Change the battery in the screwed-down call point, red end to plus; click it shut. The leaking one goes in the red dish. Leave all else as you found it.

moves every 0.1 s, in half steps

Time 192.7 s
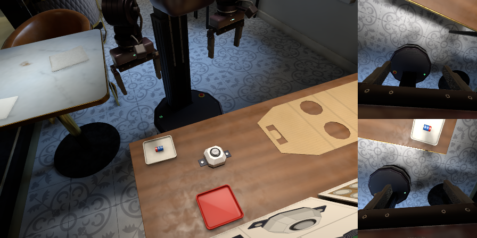C548 R463594371500600500417500445110e404501410 L533595413500600500416500445110e564477468

R501498502 L501498502
B502500497
B509501490
L501500502 B518503480
R502500499 B527504470
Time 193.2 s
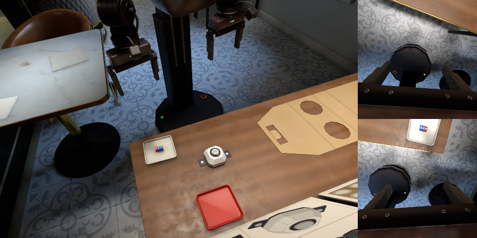C548 R461594370500600500415500448110e404501410 L532595409500600500415500448110e566477462

B534505462
B540506455
B545506449
B549506445
B551506443
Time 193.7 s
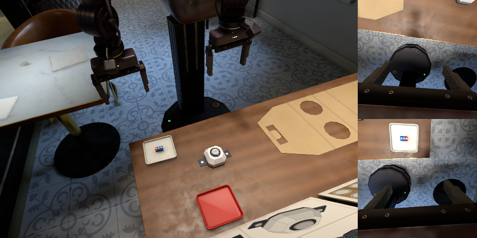C548 R453594359500600500407500464110e404501409 L530595385500600500407500464110e573478432

B552506442
B551505443
B549505445
B544506450
B539505456
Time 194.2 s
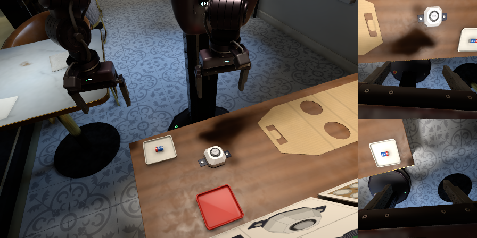C548 R440594348500600500401500486110e403501409 L521595356500600500401500486110e573477394

B532504464
B525504472
B516503481
B508501491
hold
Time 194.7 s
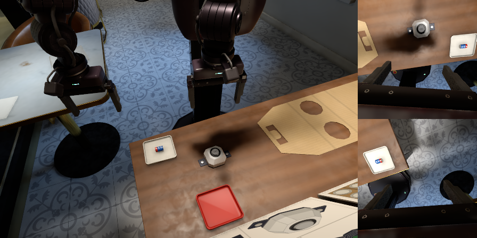C548 R435594345500600500400500494110e403501409 L516595346500600500400500494110e571477378

hold
hold
hold
hold
hold
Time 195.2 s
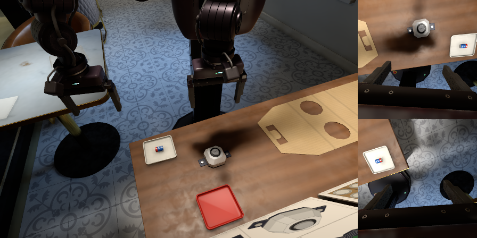C548 R435594345500600500400500494110e403501408 L516595346500600500400500494110e571477378

R501498504
R497498505499504498500
R495500504499506496500
R494504502498506494500
R494506502498508492500
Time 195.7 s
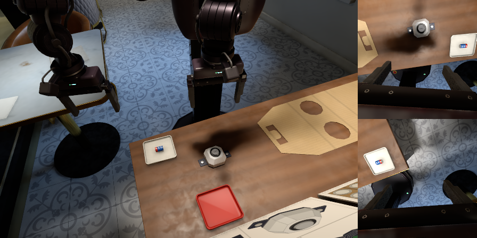C548 R433595345504600499400504498110e402503410 L516595347500600500400500494110e571477378

R494506502498510492500
R494508502497510490500
R496512501497510488500e487532514
R500516500499510488500e484540511
R504518499499510488500e486542508
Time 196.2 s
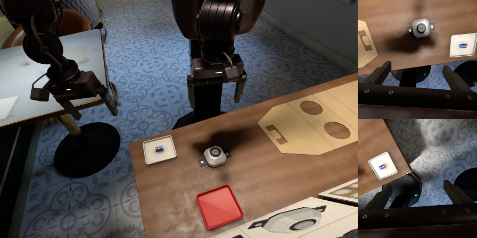C548 R432599345514599497401515508110e398511415 L516595347500600500400500494110e571477378

R508522498498508486500e486548508
R516524497499508484500e487552504
R524526495499506484500e489552499
R531528491499504484500e493554490
R538528489501500483500e491558484
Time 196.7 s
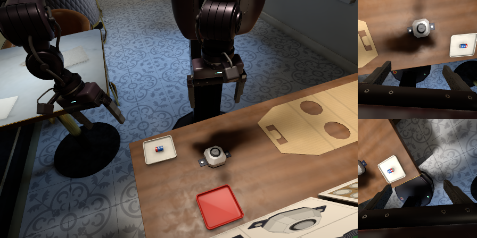C548 R438606342530595495406530513110e395524416 L516595347500600500400500494110e571477378

R544526487501498483500e496558474
R549526483502496485500
R555524482500494487500
R559522482501490489500e506544457
R561518480500488492500e510534449
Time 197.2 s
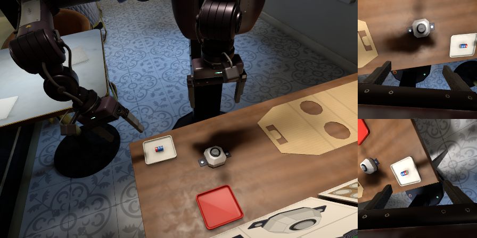C548 R452614337542591499410542508110e396538407 L516595347500600500400500494110e571477378

R558514479501486496500e513524446
R554512480501484498500e517516443
R550506479501484502500e520508440
R544506481499484504500e522500439
R538504480498482507500e523492445
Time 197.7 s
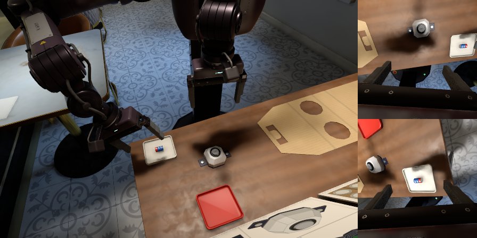C548 R466617330541591506409542494110e400541391 L516595347500600500400500494110e571477378

R527500478497482511500e526482440
R518498478496484514500e526476446
R510494476494486516500e526468453
R501492477495488518500e524466455
R495490475495490518500e528464460
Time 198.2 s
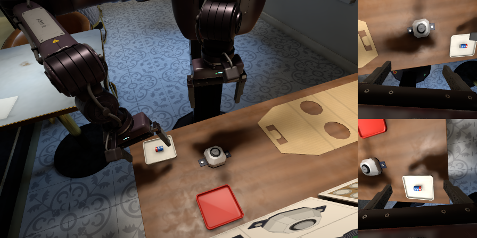C548 R468616323527596507406528479110e407534378 L516595347500600500400500494110e571477378

R489488476495490518500e524462468
R482484474495490518500e523460472
R478482475495492518500e522460477
R479480477492496517500e522464481
R479482479494496516500e520468484
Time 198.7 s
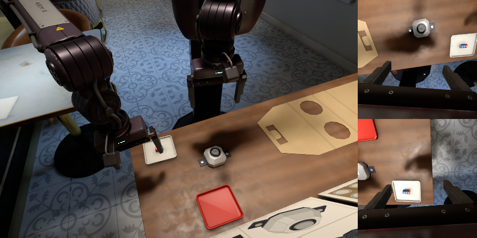C548 R463612317512599504405512472110e413523371 L516595347500600500400500494110e571477378

R480482483496496514500e519472486
R481482485495498512500e517476489
R484484488495500510500e514480492
R487488491496500507500e512486492
R493492496
